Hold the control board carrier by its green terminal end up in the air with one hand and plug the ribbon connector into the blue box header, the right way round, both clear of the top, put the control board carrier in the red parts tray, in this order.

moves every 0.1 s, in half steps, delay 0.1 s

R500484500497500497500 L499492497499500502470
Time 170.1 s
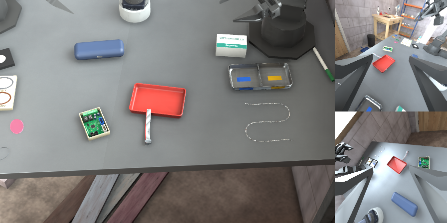C553 R452734508570555454429543444066 L540748513414533461456490589066

R500500489498502499500 L488496486503500503500
R500524474497504501500 L471502470510498507500
R499556452497506507500 L450512448518496508500
R498584434494508513500 L432520429522492509500
R498600423496508515500 L423528415523488508500
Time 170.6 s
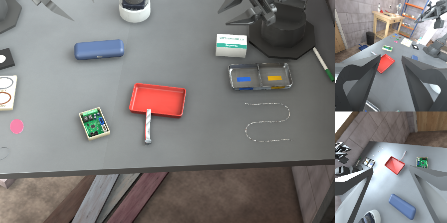C553 R452740504567557452427540445066 L536751509414534463456483588036

R500606419496510515500 L418534406520482504500
R500604419495510517500 L417538403516478498500
R501598418493512517500 L417540403511474494500
R503596418492512518500 L417542405507472488500
R504596419490512518500 L418546408506468481500
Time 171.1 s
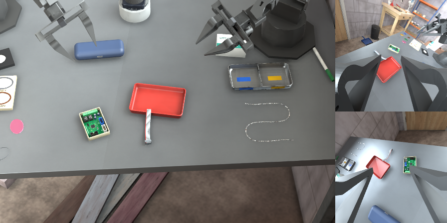C553 R451763489555564447418529450066 L520761491419541457445474579036

R505598422489512521500 L418548408506466476500
R507602429489510526500 L420548409503464473500
R505594439488510528500 L422548408498462473500
R506584450488508528500 L422548408497458472500
R508566462489508526500 L424546408497452471500
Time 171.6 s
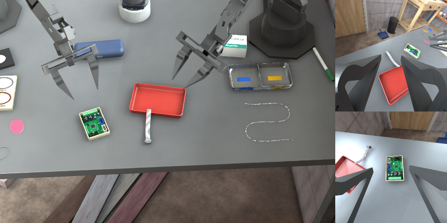C553 R451786476538571440410514459066 L506774473441556442423484562036

R510548472489504521500 L429546413503448468500
R508532482492502514500 L437546425513444469500
R505522489 L446546438526442474500
R503512493497500503500 L458542451538444482500
R502502494 L466538462545446491500
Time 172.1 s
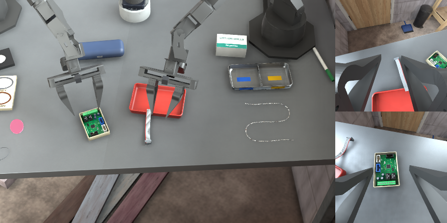C553 R451798472527573437407501462066 L494786457479570432405501531036

R504496495 L475530472548452499500
L483522479544460504500
L487512484537470505500
L488508488528478506500
L489504491517486505500
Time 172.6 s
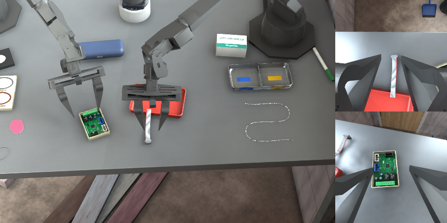C553 R450800472526573437407500462066 L490795453499589454400500503036

L491502492509492504500
L492496492
L495492491
L495486491
L495484491
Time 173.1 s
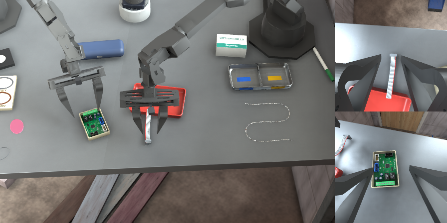C553 R450800472526573437407500462066 L490798453501592461400500498036

hold
hold
R516500503498498495500 L488492486494494504494
R525510507499496493500 L485502485492490503500
R528524510 L485516485492490503500
R524530510498494495500 L484522491
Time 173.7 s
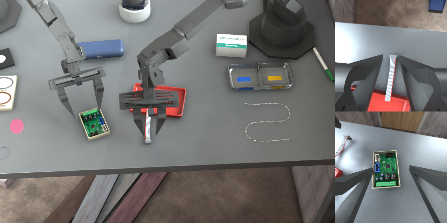C553 R451801472527572436407502463066 L489800452502592460400500495030

R517530507 L485520494495498502500
R509524504 L487512494
R506516501 L489504495
R506508501 L489496495
R506502501 L491494496
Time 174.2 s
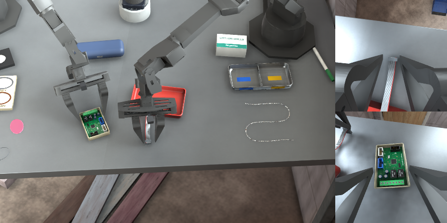C553 R454807473529572437408504461066 L489806452504591459400501492030

R504498500
hold
hold
R504494500
hold
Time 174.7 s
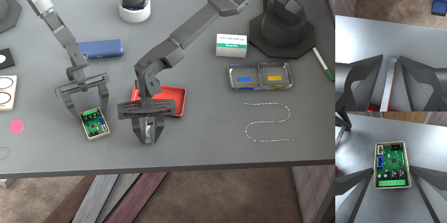C553 R454809473530572437408503461066 L488807451504591458400500492030

hold
R504496502 L494488499497502503470
R503498503
L494488499
hold
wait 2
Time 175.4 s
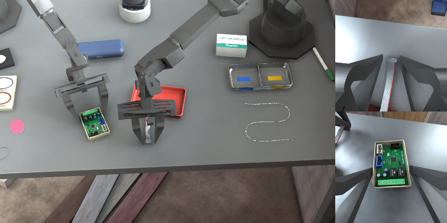C553 R454809474529572437408503461066 L488807451503591458400500492030

R506494502498500499460
R506494502499500497460
R504494502498500499460
R504494502500498500490
R504494502500498500490
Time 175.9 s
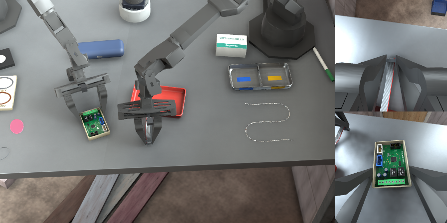C553 R454809474530571437408503461059 L488807451503591458400500493016

R504494502500498500490
hold
hold
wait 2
L494484499498500504510
L494484499498500504507
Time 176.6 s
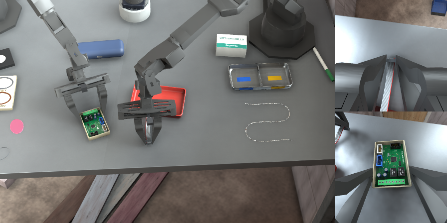C553 R454809474530572437408503461059 L488807451503591458400500493016

hold
hold
L493482497
L489476495496500505500
L486474496
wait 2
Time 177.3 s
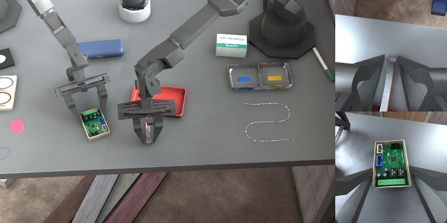C553 R454809474530572437408503461059 L488807451503591458400500492023

hold
hold
L488474493
L486474492
L485474494496502505500
L489478495496502505477
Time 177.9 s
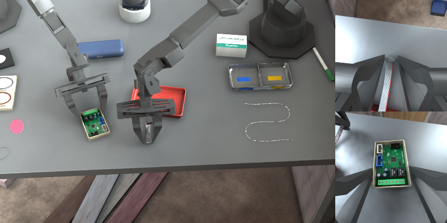C553 R454809474530572437408503461059 L488806451503591458400500492023

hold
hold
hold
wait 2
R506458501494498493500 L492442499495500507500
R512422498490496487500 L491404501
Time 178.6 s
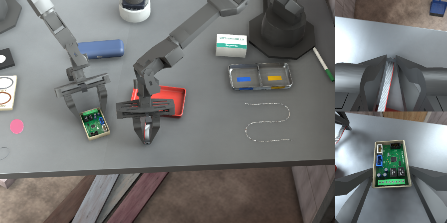C553 R454809474530572437408503461059 L487806451502591458400499493016

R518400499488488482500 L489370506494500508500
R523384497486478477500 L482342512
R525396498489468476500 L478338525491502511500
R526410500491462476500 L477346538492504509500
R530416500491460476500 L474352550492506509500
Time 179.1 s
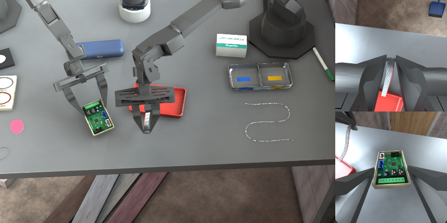C553 R456799475541567438413509452060 L487793453503591458400500492017

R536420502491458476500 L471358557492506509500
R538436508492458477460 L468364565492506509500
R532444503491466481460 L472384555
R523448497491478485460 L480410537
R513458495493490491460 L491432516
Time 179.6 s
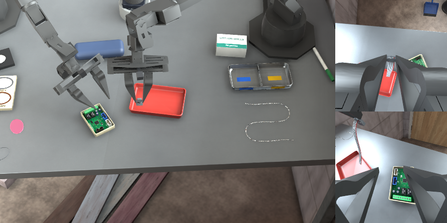C553 R462792476564559451431517430039 L483776464502590457400500496016

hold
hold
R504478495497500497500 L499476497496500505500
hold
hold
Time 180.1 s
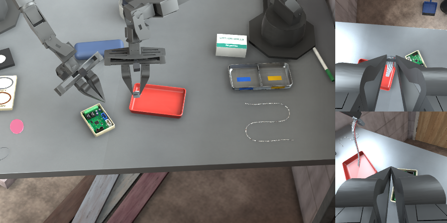C553 R463791477567558454434518427000 L481774467501590457400500496016

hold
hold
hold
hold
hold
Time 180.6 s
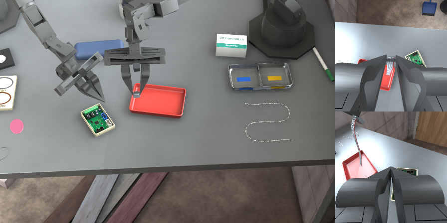C553 R463791477567558454434519427000 L481774467501590457400500496016

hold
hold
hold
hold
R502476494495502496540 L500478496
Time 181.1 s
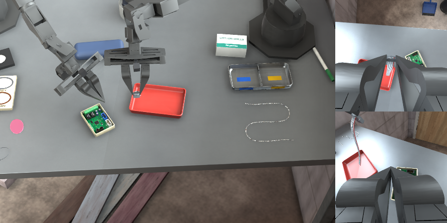C553 R463791477567558454434518427000 L481774467501590457400500496016

R498474495493506497540 L504486476
R488474497491512501540 L508496451
R480482502494518508540 L519512421496502505500
R475488502497524512540 L528530399496502505500
R476498500499526517539 L531552398497502503500
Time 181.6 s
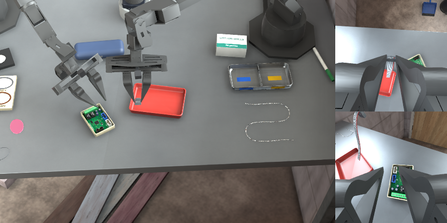C553 R460793476562559449429514431032 L483777461501590457400500498016

R481510498498524519500 L530570411495502502500
R486510498499522517500 L518576438
R492498492498520514500 L509574465
R497498492502514512500 L503562484
R502496496505508509500 L501548494497502501500
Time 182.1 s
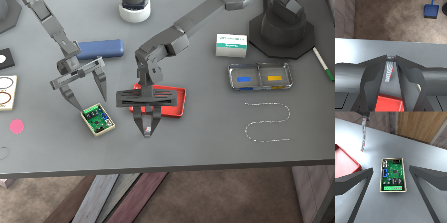C553 R456797476544568441418503443066 L488792447500589455400500499016

R502494494507506503500 L499530497
R501492492 L498518499497502501500
R503490493504506495500 L498506499
R504490491
R504488491 L496494498
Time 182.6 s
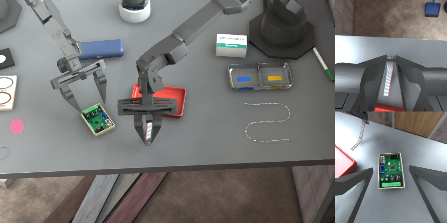C553 R455799477540572443417503445066 L488799447500589455400500500016

hold
hold
hold
hold
hold
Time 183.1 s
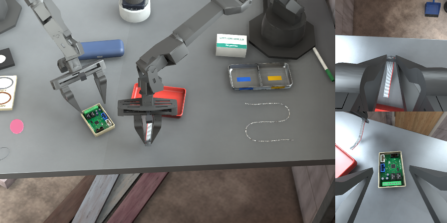C553 R455799476540572443416503446066 L488800447500589455400500500016

R504504500498498499500 L498504495
R506520507498496499500 L499516491499498502500
R505534509 L502524490
R507540509 L504522491
R508536508 L504512491
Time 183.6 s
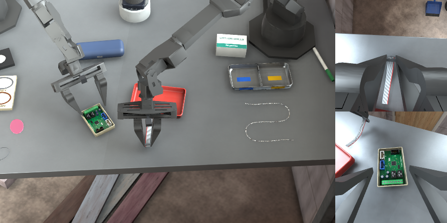C553 R455803477540572443416504446066 L488803446500590456400500500016

R507528505 L501506492
R506516502 L501500494497500501500
R506508502 L501496494497500501512
R504502502
L500492496
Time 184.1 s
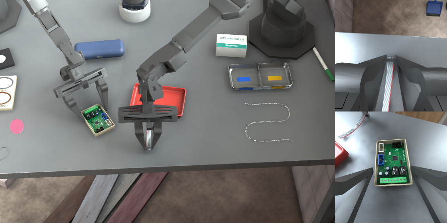C553 R455809478540572443417503445066 L488806446500590456400500499016

hold
hold
hold
hold
hold
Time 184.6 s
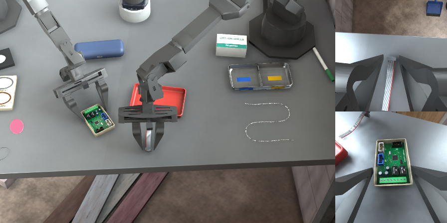C553 R455809478540572443417503444066 L488806446500590456400500499028

hold
L498490490
L497488488
hold
R504494500
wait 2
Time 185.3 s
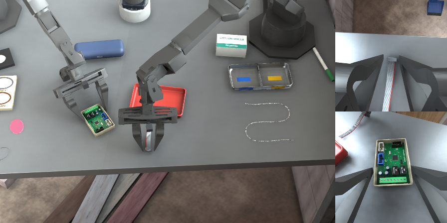C553 R455809478540572443417503444066 L488807445501590456400501499028

L495482491497500503494
R504494500500498500460 L497484492497500503472
R504494500500498500460
R503494499500500500460 L497484492
R501494498498500499490
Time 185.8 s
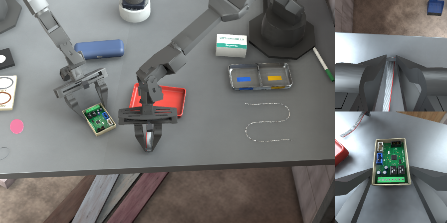C553 R456809478540572444417503444059 L488807445501590456400501499016

R501494498498500499490
R501494498498500499490
hold
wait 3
R505458498494500493500 L492444494495500507500
R511424496490498487500 L488406497493500510500
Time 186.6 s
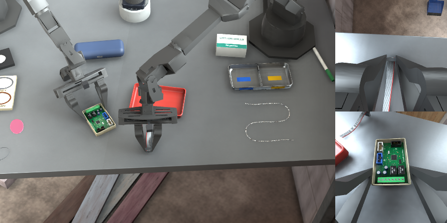C553 R455809478540572444417503444059 L488807445501590456400501500016

R515400496488490482500 L486374503
R520384493487478475500 L481346509
R522392494490470474500 L477342523491502511500
R524408495492466473500 L475350537
R529426499491462475500 L472360549
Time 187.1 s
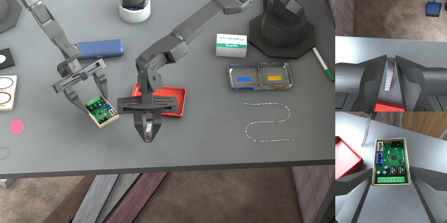C553 R458799478552566445423508437059 L488795447501590456400501499016

R538430497490458474500 L471364557493504510500
R544428495491458475500 L472370564
R541432496496458479500 L472376571493504510500
R537444501497456488500 L471384577
R533456503497454497500 L470392581494504508500
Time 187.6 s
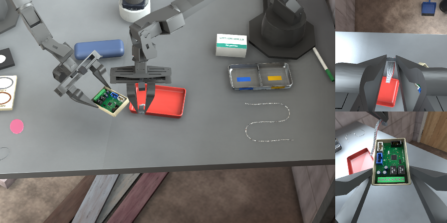C553 R463790479573556461444517419059 L484779458500590456400500501016

R529462504495452502500 L468402584494504508500
R527464503495454507500 L466410583
R522468501491454511500 L469420578493504510500
R517470501489456515500 L471434568
R516470503488458519500 L475462552496504505500
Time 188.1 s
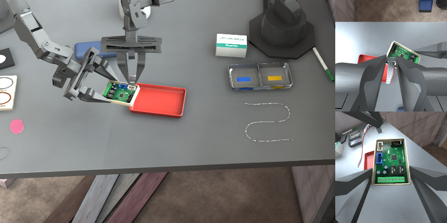C553 R469785480581557485471516406059 L478770475499590456400501503016

R514470502487460520500 L481490540499502502500
R513470501485466520500 L485498524
R511474500486470518500 L488500512
R509476499487478514500 L491500505
R507474499489484510500 L493496501
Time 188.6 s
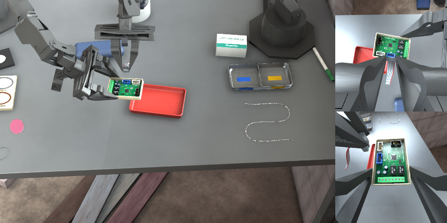C553 R471783481573568502495507400059 L474769483498590456400500505016

R507458499488490503500
R507444499488492497500
R508442497490496493500
R508444497490498493500
hold
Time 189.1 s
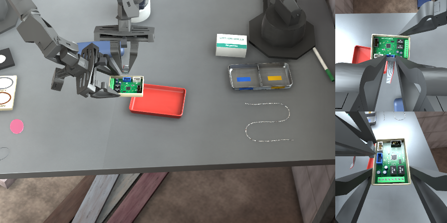C553 R471782482569573504503504400059 L474770483499590456400501505016

hold
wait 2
L497496497495500502500
L501502494493498501500
L504504491
L504500491495498502500
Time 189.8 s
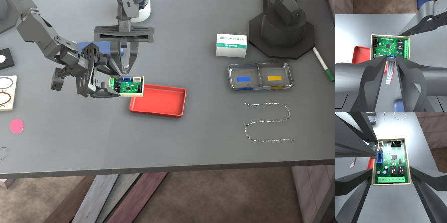C553 R471782482568573504503503400059 L474771482499589455400501504016

L503494493
L503492493
L502490494
hold
hold
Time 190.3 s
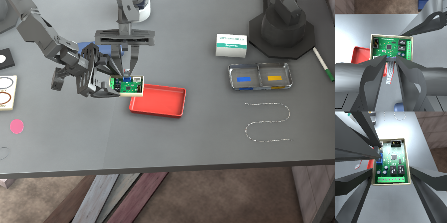C553 R471782482568573504503503400059 L474773482499589454400501504016

hold
L502476494496498505500
L504468495495498507500
L504476495
L502484494498500506500
L502488496
L502492496498500504500
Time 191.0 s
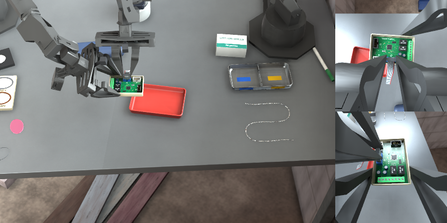C553 R471782482568573504503503400059 L474774482500589454400501503016

R506448496 L503496497499498502500
L504498500500498500500
L506500501
hold
hold
hold
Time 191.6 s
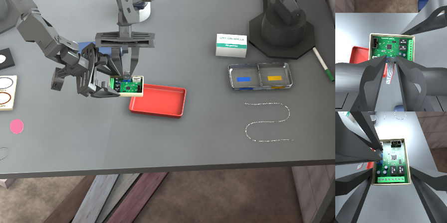C553 R471782482568573504504502400059 L474775482499589454400501503016

hold
R509440495494502489500 L503482497498500504500
R511434494492502488500 L503472499498500506500
R512432492 L500480500
R514430493493504486500 L499494502499500502500
L499498502
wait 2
R515430496 L500486504498500506500
R517428496491502485500 L499474506494500508500
R522424501 L495474511493502510500
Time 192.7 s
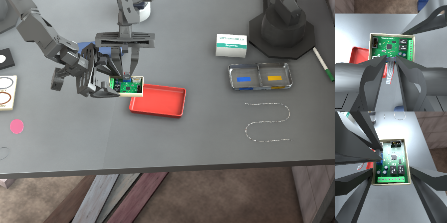C553 R471782482568573504504502400059 L474775482499588453400501504016

R528420506489500484500 L488476517497504512500
R532414512490500483500 L483480523499506517500
R537410516490498483500 L479484528499506522500
R539408517 L480484526500506526500
L482484527500506524500
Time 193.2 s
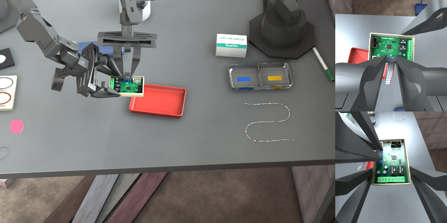C553 R471781481569573503503501400059 L475775481494587451400496504016

R538410518 L482486527502506520500
L481490529503506512500
R539412521 L478502530502506501500
R540410524492498483500 L473514532503506488500
R541408522 L473516532502506481500
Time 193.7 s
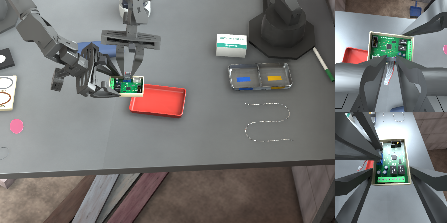C553 R471781481569572503503501400059 L475774481487586450401488504016

L473516532502508479500
hold
L475506533
R544408525493498482500 L477496534502506510500
L477486534502508520500
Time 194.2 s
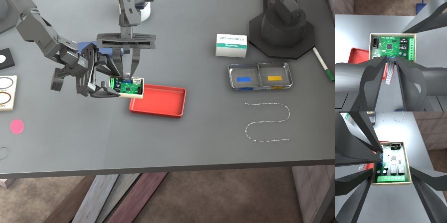C553 R471781481569573503504500400059 L474775481497587451400499503016

L478484532501508529500
L479484533502508531500
L479482533502506525500
L478484532
R544408525 L475494533501506503500
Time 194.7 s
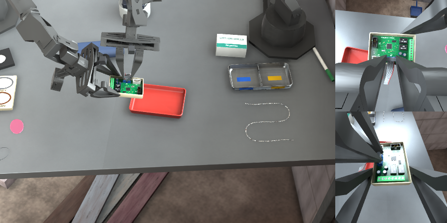C553 R471781481569572503503500400059 L475776481487586451401487504016

L472504536501508492500
R544408525 L472506536500508485500
L472508536501508483500
R544408525493498482500 L472506536501508487500
R541414526 L474504535
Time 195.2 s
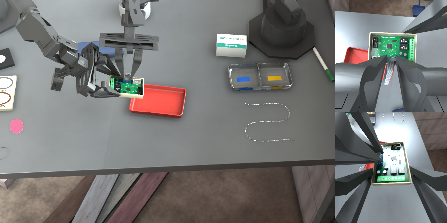C553 R471780481569572503504500400059 L474776481493586450400493503016

R527444518498500488500 L483490525501508503500
R512474514502500494500 L494476515499504506500
R502490510505502498500 L497466507499504508500
R499498506504502500500 L501458503497502507500
R498500504 L501454498496500509500
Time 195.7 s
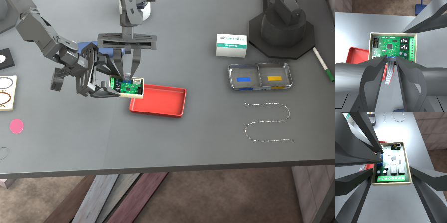C553 R471781481569572503503501400059 L474776481495587451400496503016

R497500501 L502450496
R497500501500500500500
hold
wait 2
R506470501495498496500 L497460503494500519500
R516444503491498492500 L493470510493500525500
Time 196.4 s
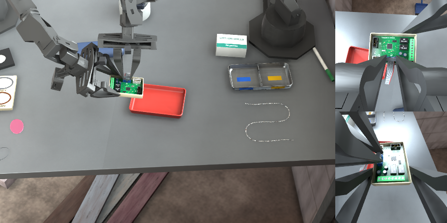C553 R471781482569572504503503400059 L474776482495587451400496503016

R524432506490498489500 L489474515494502528500
R530426511488498486500 L485476520497504523500
R532424512 L484476522499504517500
R529430513 L487476520
R517456507497500492500 L494474513499500508500
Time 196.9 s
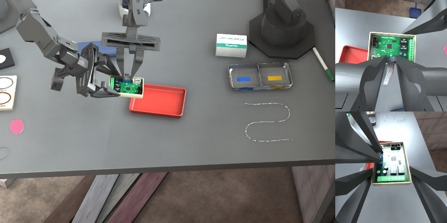C553 R471781481569572504503502400059 L474776482486585449401486503016

R504482502501500498500 L503474503498498506500
R499488502 L504472502
L504472500
R502488496499502497500
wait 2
L506470496498498504510
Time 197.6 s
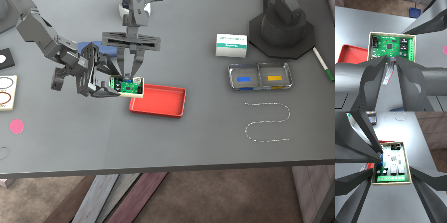C553 R471781482569573504504502400059 L474777482486585450401485502016

L506470496498498504509
hold
hold
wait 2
R500488496 L500452500497500507500
R498492495 L504436506497502507500
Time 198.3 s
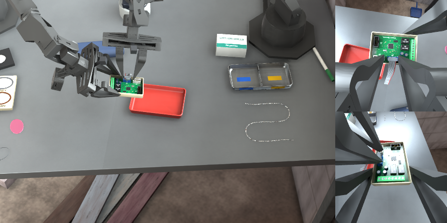C553 R471782482569573504504502400059 L475777482487586450401486502025

L529414519498502506500
R502490494498502499500 L557396529497502501500
R522484501497504497500 L591398532498500495500
R547480507497506497500 L610412532497500492500
R578480521496508494500 L623430533497502492500
